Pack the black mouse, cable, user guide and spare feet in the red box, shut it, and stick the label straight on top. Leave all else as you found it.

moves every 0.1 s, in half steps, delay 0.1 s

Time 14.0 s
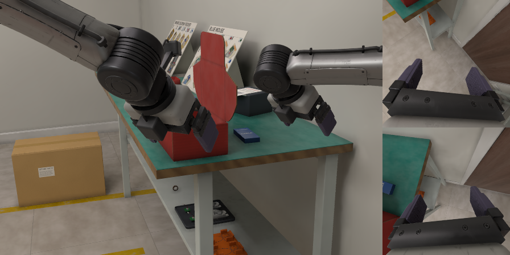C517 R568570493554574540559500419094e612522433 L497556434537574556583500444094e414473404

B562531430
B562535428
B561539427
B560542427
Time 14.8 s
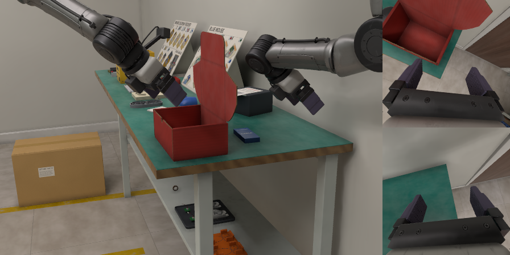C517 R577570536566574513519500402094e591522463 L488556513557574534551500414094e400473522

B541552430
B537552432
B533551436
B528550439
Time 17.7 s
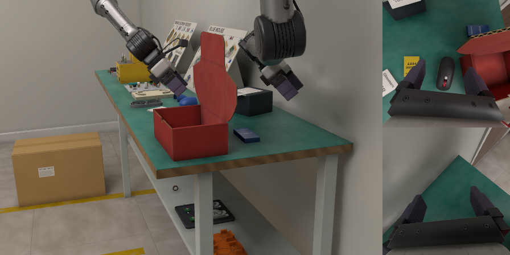C517 R577570567563574476465500406094e550522498 L495573588565576495499495400082e424488637

L508526491497500502500
L505512496
hold
L500500500
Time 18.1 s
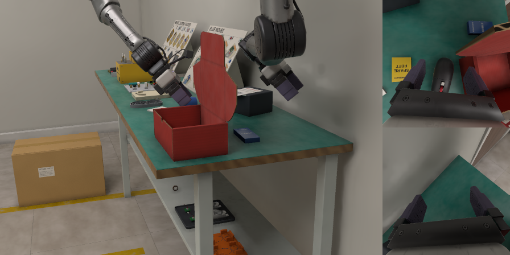C517 R577570567563574476465500406094e550522498 L497578587564577494499493400082e425491636

hold
hold
L502518499500502500500
L504536499500504500500
L506542498
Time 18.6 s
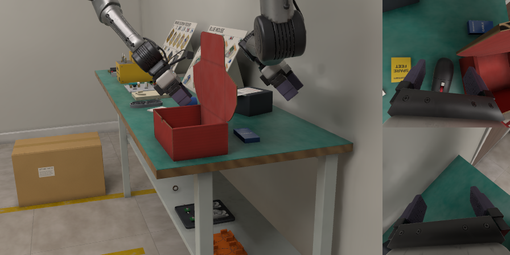C517 R577570568563574476465500406094e550522498 L497581586564577493498493400082e427493635

L507542499
L504542499
L506540501
L506532501
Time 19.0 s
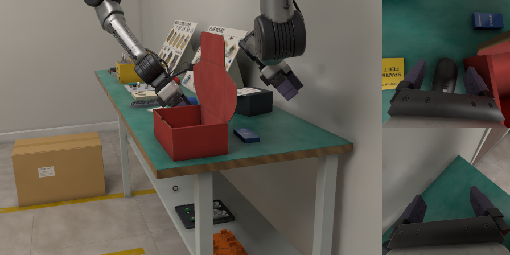C517 R577570567563574476465500406094e550522498 L499590586564576493497493400082e430497630

L503520500
L500510500
L500504500
hold
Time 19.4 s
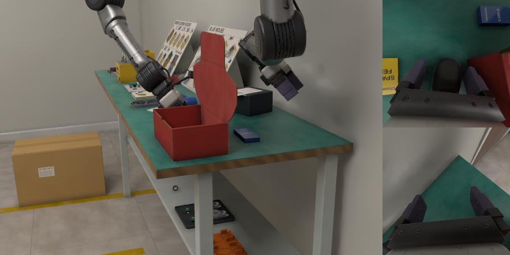C517 R577570567563574476465500406094e550522498 L499594586564577493497493400082e431499629

L500500500500500500468
hold
hold
hold
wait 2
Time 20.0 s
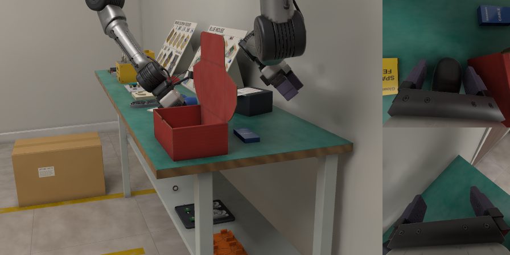C517 R577570567563574476465500406094e550522498 L500594586564577493497493400069e431499629

hold
hold
hold
hold
L497478500
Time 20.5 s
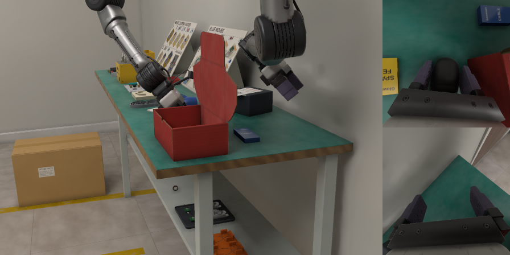C517 R577570567563574476465500406094e550522498 L500594586564577493497493400059e431499629

L491454502
L475432504500494497500
L464418503501486494500
L460416485502478493500
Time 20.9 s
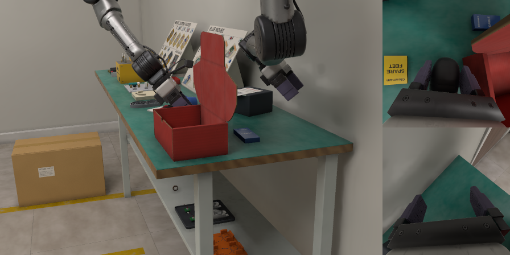C517 R577570568563574476465500406094e550522498 L495581587565576496502493400059e424490633

L469426463502476493500
L488448436502480496500
L508468413503486500500
L520482403504490505500
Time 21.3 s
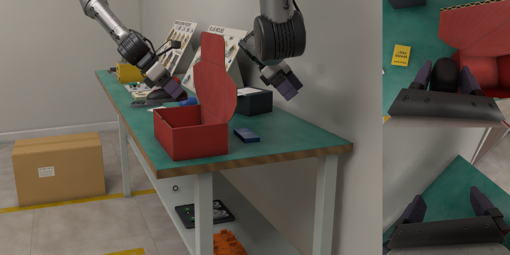C517 R577570568563574476465500406094e550522498 L492569574567574507516495401059e417486620

L525490402502492506500
L530494402501492504500
L535496406501492504500
L541500409502492503500
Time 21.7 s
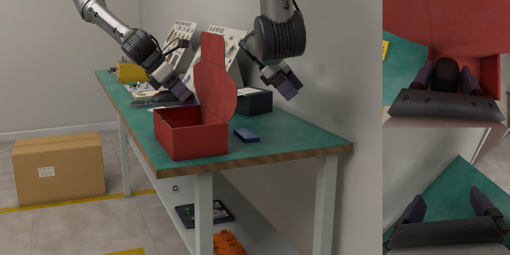C517 R577570567563574476465500406094e550522498 L498567553563576513523497403059e420491598

L546506416502492503500
L544508427501492502500
L538506442501494502500
L526504462
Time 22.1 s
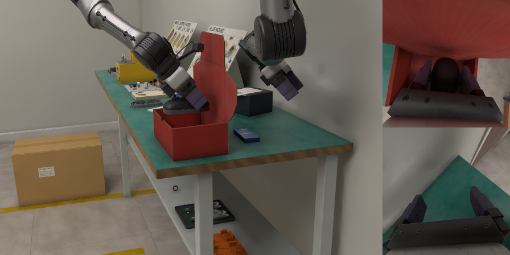C517 R577570567563574476465500406094e550522498 L508568537561577518529500404059e429495581

L516502475500498500500
L509502488
L502500496
hold
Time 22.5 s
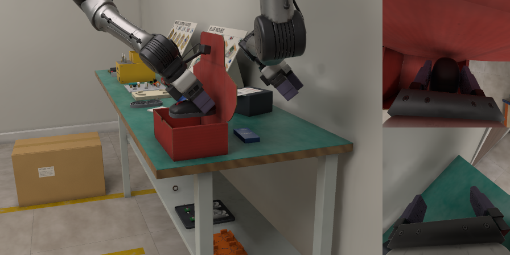C517 R577570567563574476465500406094e550522498 L510569533561577519529500404059e431496577

hold
hold
L504518502
L507538502
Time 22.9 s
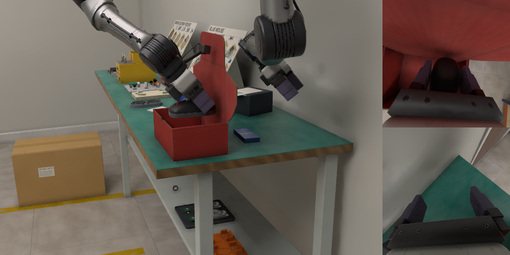C517 R577570567563574476465500406094e550522498 L510569533561577519529500404059e431496577

L507552502
L503560500
L500562500
L500560500
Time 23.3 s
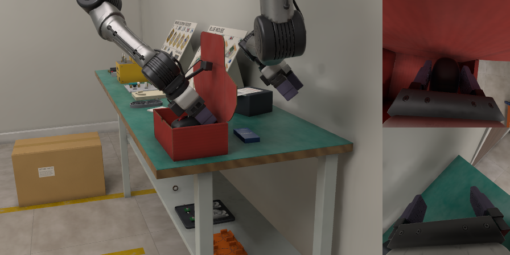C517 R577570567563574476465500406094e550522498 L511583534562576519529500404059e439502578

L500552500
L500540500
L500528500
L500518500
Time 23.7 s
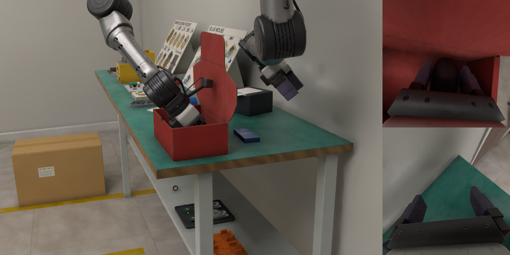C517 R577570567563574476465500406094e550522498 L511592534562577519529500404059e445506577

L499510498
L500506500500500500510
L500506500503500500508
hold
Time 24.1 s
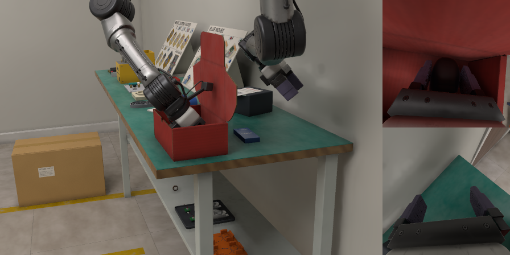C517 R577570568563574476465500406094e550522498 L511593534562577519530499404059e446507577

hold
hold
L500500500500500500500
hold
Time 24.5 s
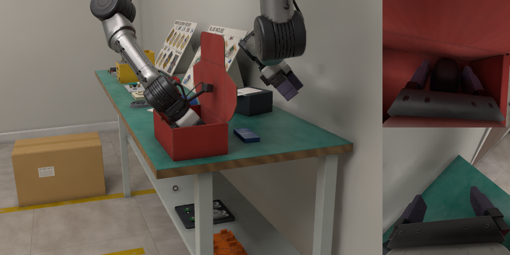C517 R577570567563574476465500406094e550522498 L511594534561577519530500404067e447507577

hold
hold
R496502498500488500475 L500476500
R488504497500478500500 L500448500
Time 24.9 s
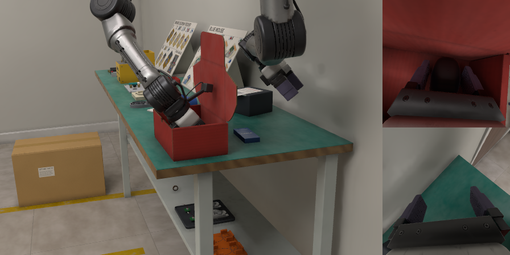C517 R577570568563574477466500406094e550522498 L511593534561577519529500404067e447507577

R483506495500470500500 L497422500
R482506496498464501500 L495410504500498500500
R482504496498462501500 L488420520502488499500
R482504496501462502500 L477442539502476499500
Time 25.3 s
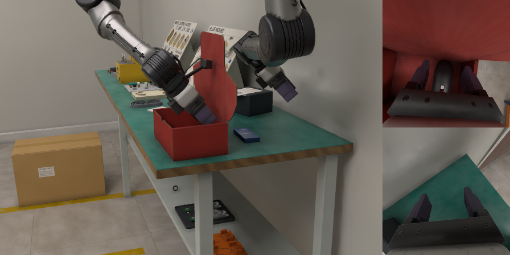C517 R572571566567574495493499400069e554521490 L510574535560577521533500406067e434498578

R482506496501462502500 L470468552503466500500
R481506495500462500500 L466486557503462500500
R481506495498462501500 L465496558502462499500
R479508496498462501500 L463498560502462499500
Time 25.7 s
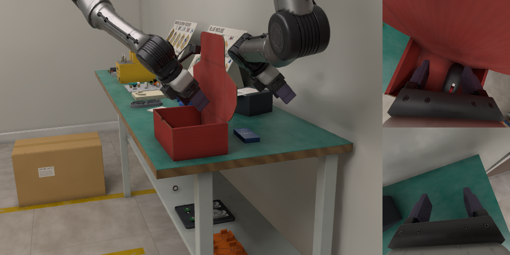C517 R568572565565575514522499403069e559519482 L502570547553577537557501418067e427493579

R479506496500462500500 L464496561503462500500
R479506493500462500500 L465496563501462502518
R479506493500462503500 L467498564501462502500
R479506496500462503500 L468500569503462500500
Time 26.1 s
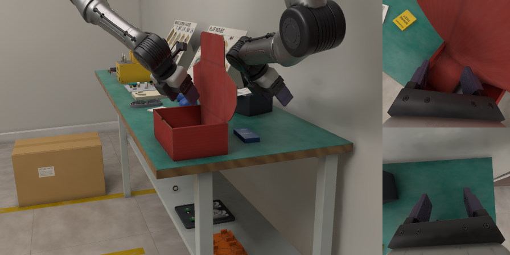C517 R563573564558575532549499413069e564516476 L495569561539577551578502437068e423489579

R479506496500462500500 L467500572502464499500
R476506496500462500500 L468500573500464500500
R476506496500462500500 L470502575500462500500
R479506493498462501500 L472502578502462499500
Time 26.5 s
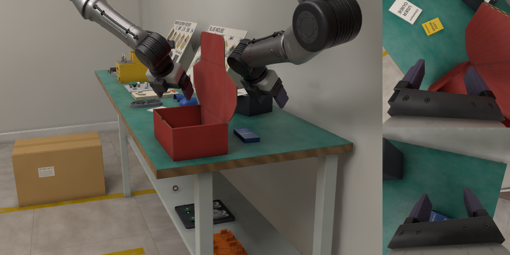C517 R558575563546575547572499431069e570513472 L488569577524576560592501461085e419485581

R478506492500462503500 L472502578503462500500
R475506494500462503500 L473502579501462502500
R475506494500462500500 L475504578500462500500
R475506494500462500500 L476506580502464499500
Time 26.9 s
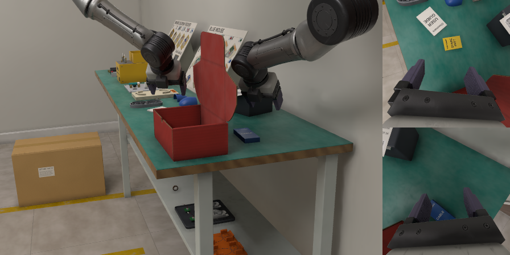C517 R553576562530576558589499454069e576510469 L482570595506576565599502489085e418484583

R475506491500462500500 L478508576503464500500
R475504491500462503500 L480508574503462500500
R475504491498462501500e539482510 L483510572503462500500
R475506491500462500500 L484512571503464500500
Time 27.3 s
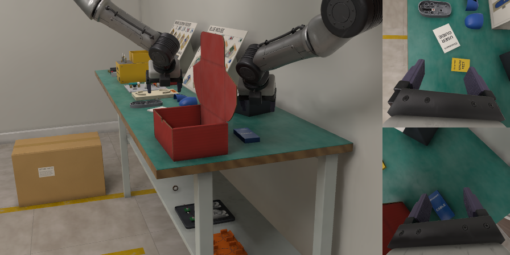C517 R547577560512576563598499482069e583506470 L477572611487575565598501518085e419486584

R473506491500462500500 L486514570503464500500
R471506489498462501500 L488516568504462502500
R475506491498464501500 L491516566504462502500
R481506492498466501500 L492516565506464501500
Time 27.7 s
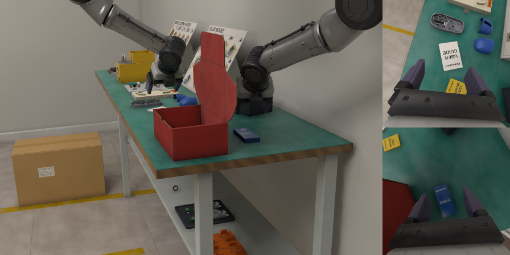C517 R542578558494577564599499510069e590503473 L474576626469573561589501545085e425493585

R484504492501476502500 L490516561506466501500
R489502496501484502500 L492516555504468502500
R492500496 L494510541501476502500
R498500501 L497506525501486502500
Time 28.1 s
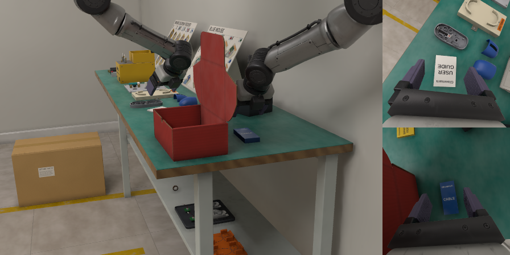C517 R539579557485576563597500523069e593501476 L473579637456571555578500563085e430498587

L497502512501494502500
hold
hold
hold
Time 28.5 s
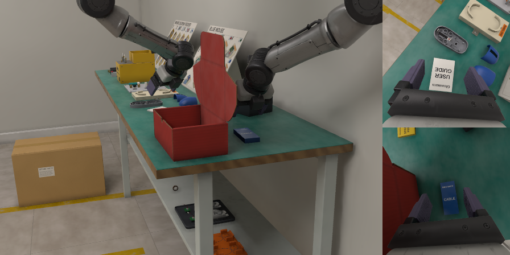C517 R539579557485576563597500523069e593501476 L472579640453571553575500566085e432500588

hold
R501518507
R500536513
R495544517
R495544517
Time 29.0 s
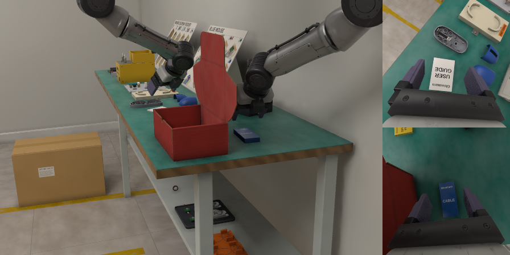C517 R539584559485576563597500523069e590504479 L472579640453571553575500566085e432500588

R498542514
R497538512
R497530510
R498520507
